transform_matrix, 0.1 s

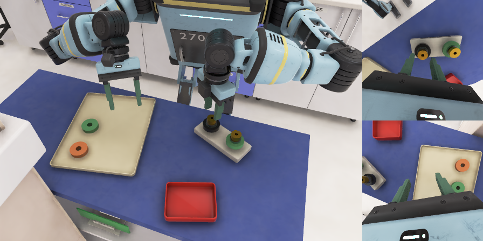R 500 -168 141, 43 20 -88, 43 -90 0, 64. L 442 72 105, 1 0 -100, 76 65 1, 40. Base. Camera 1022 109 697, -65 -15 -74, -21 98 -1
right matrix: 0.797 0.427 0.428 0.500 0.377 -0.904 0.200 -0.168 0.473 0.002 -0.881 0.141; gripper: 0.064
left matrix: -0.653 0.757 0.007 0.442 0.757 0.653 0.000 0.072 -0.005 0.005 -1.000 0.105; gripper: 0.040
base: 0.000 0.000 0.000

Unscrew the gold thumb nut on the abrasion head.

left matrix: -0.679 0.734 0.007 0.442 0.734 0.679 0.000 0.071 -0.005 0.005 -1.000 0.088
